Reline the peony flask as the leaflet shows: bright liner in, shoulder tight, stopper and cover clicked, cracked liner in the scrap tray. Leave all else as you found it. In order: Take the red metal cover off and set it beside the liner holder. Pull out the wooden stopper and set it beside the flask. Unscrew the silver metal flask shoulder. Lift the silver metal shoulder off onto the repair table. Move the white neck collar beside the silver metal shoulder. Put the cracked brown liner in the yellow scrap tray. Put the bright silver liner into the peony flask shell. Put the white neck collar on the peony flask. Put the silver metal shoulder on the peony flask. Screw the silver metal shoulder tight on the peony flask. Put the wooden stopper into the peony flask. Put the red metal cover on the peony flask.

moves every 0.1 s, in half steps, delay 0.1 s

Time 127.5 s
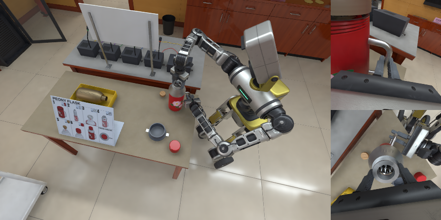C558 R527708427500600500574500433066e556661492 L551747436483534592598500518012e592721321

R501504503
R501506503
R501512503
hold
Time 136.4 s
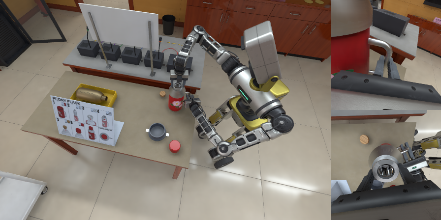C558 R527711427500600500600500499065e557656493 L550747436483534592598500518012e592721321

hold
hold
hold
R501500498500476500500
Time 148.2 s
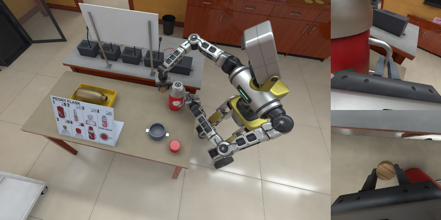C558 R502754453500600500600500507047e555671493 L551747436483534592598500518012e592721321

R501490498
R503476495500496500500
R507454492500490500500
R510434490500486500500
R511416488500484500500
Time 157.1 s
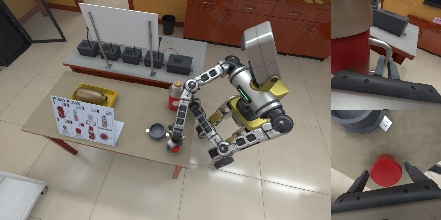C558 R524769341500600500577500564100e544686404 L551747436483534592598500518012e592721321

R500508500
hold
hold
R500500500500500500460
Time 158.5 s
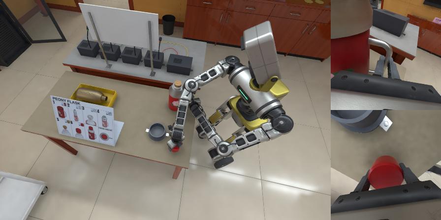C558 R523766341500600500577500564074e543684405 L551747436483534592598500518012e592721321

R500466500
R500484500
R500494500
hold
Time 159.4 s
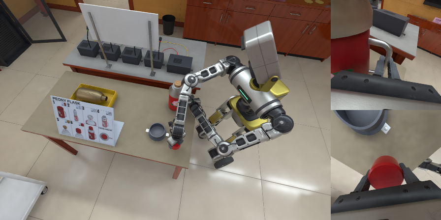C558 R524755342500600500577500564074e541677408 L551747436483534592598500518012e592721321

R502422542501502498500e482440552
R503416552501504498500
R503414561
R504418566501502498500
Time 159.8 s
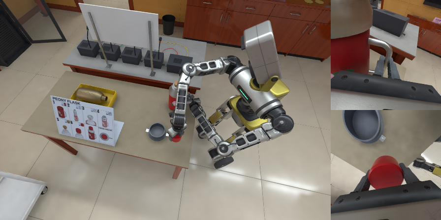C558 R524739350500600500578500563074e537665419 L551747436483534592598500518012e592721321

R504420571501504498500
R503424573
R504428575500502500500e507456577
R503430580500502500500e512460580
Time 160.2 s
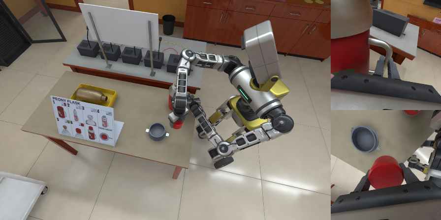C558 R525722365500600500579500561074e536655436 L551747436483534592598500518012e592721321

R503434584501504498500e516468582
R504440587e520476582
R504446592503502499500
R505452594503504499500
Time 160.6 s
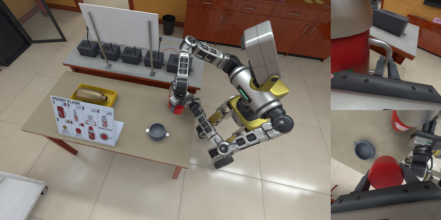C558 R525707383500600499580501559074e539648454 L551747436483534592598500518012e592721321

R504458596
R503464598501502498500
R504474599501502498500
R504486596501504498500e543516579
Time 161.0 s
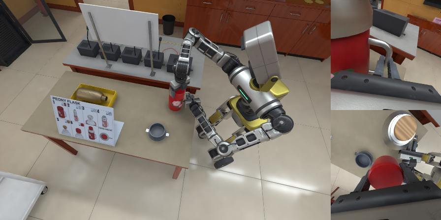C558 R526698404500600499582500558074e546648473 L551747436483534592598500518012e592721321

R503496584
R503502573
R503510557
R502514542502502501500
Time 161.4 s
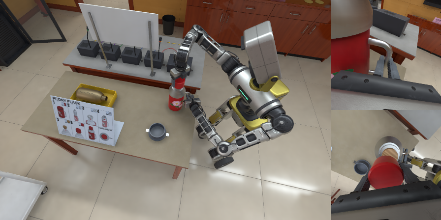C558 R527697422500600499583500556074e554653488 L551747436483534592598500518012e592721321

R501522523
R500528509
R500526500
R501518498
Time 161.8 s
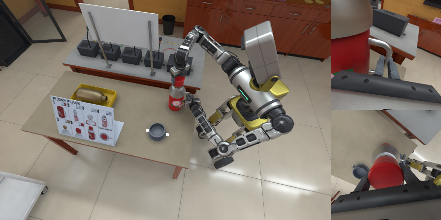C558 R527701428500600500583500556074e557657493 L551747436483534592598500518012e592721321

R498508499
hold
R500500500
hold
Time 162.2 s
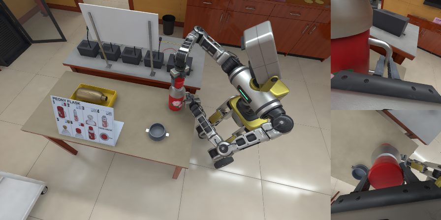C558 R527704428500600500583500556074e557658493 L551747436483534592598500518012e592721321

R500500500498500499500
R499504502491500495500
R498508503485500489500
R499510502
R500508500497500498500
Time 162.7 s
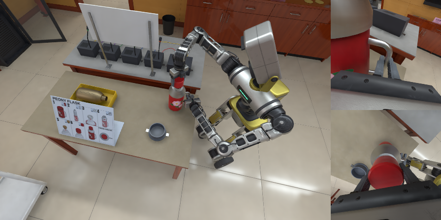C558 R527705428504600494583500556074e558659495 L551747436483534592598500518012e592721321

R503506495
R504504493
R503502495507500504500
R504502497511500509500
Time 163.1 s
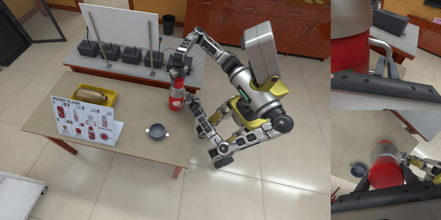C558 R527706428505600493583500555074e558660495 L551747436483534592598500518012e592721321

R501504498509500508500
R499506502
R499506502503500499500
hold
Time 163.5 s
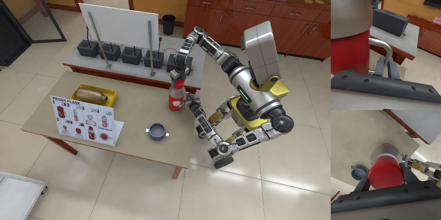C558 R527707428500600499583500556074e557659493 L551747436483534592598500518012e592721321

hold
hold
R500508500
R500516500
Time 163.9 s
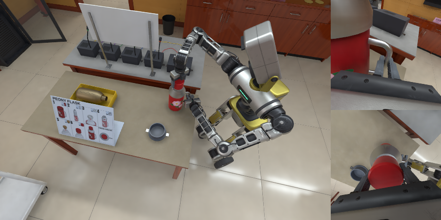C558 R527707428500600500583500555074e557659493 L551747436483534592598500518012e592721321

R502522501
R500524500
R500522500
R500528500
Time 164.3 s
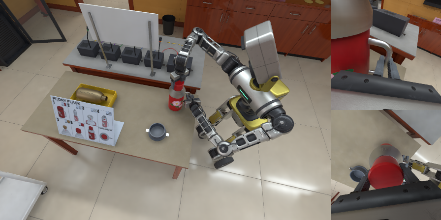C558 R528710428499600500583501555074e557660493 L551747436483534592598500518012e592721321

R502528501
R502526501
R502516501e502498501
R502506501
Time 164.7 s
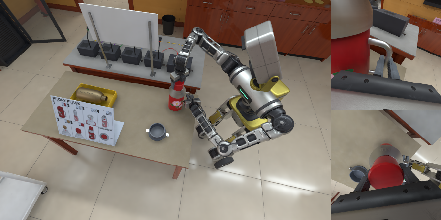C558 R527710428500600500583500555074e557660493 L551747436483534592598500518012e592721321

R502500501
R502494501
hold
hold
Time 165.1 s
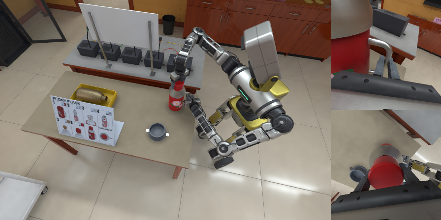C558 R527710428500600500583500555074e557659493 L551747436483534592598500518012e592721321

hold
R500496500501500498526
L498500499500500500524
R503486499
R500476500 L501500498
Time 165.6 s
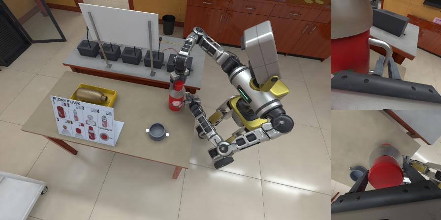C558 R527710428500600500583500555100e557659493 L550747436483534592598500518029e592721321

R500456500 L502496492
R500442500 L505494480
R506442501 L508486461
R512450502 L512478442
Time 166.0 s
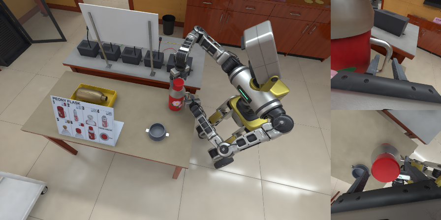C558 R528701428500600500583500555100e557657493 L551746434483534592598500518036e592720319

R534450505 L514472430
R555448508 L514472425
R563460510e522490517 L514476434
R559476510500500500500 L511480447500500500540
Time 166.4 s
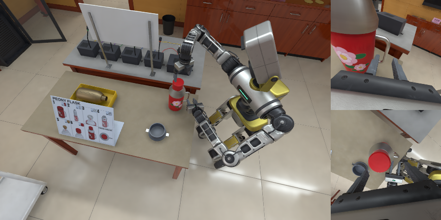C558 R535690429500600500583500555100e559654494 L553741420483534592598500518036e596717305

R543490508 L508486465500500500540
R527498506 L505492480501500498540
R512500502 L500498491501500498521
L499500497
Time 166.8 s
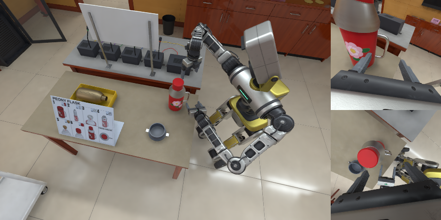C558 R544686431500600500583500555100e563654497 L555737411483534592598500519078e600715298

hold
hold
hold
hold
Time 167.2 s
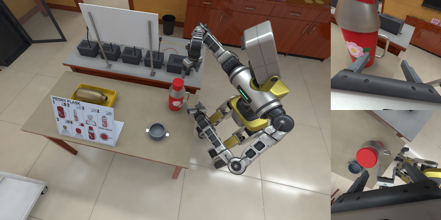C558 R545686431500600500583500555100e563654497 L555737411483534592598500519090e600715297

hold
hold
hold
hold
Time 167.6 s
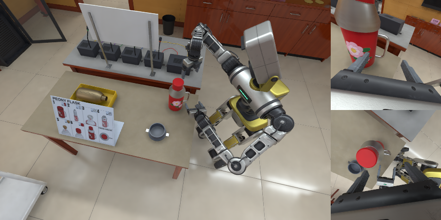C558 R545686431500600500583500555100e563654497 L555737411483534592598500519090e600715297

done
